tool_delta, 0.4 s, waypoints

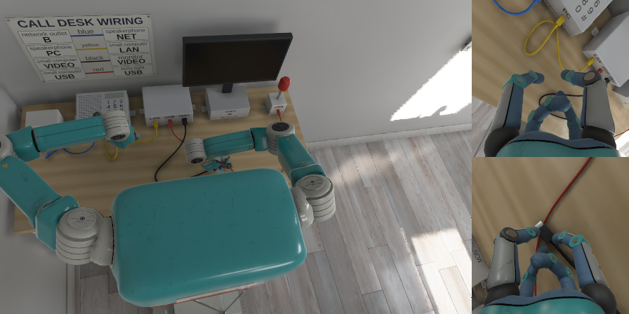R 110 1168 540, 47 86 19, -81 50 -31, 0, tips 0 -30 123, 13 0 123, 0 -17 79, -14 0 123. L -227 1027 545, -6 95 30, -20 -30 93, 0, tips 0 30 123, 22 0 123, 0 17 79, -22 0 123. Base. Camera 1196, 13 89 44, 99 -15 0

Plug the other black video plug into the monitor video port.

R500508514500498496500t500500500i500500500m500500500r501500500 L500500500t500499500i500500500m500500500r499500499 B500500500
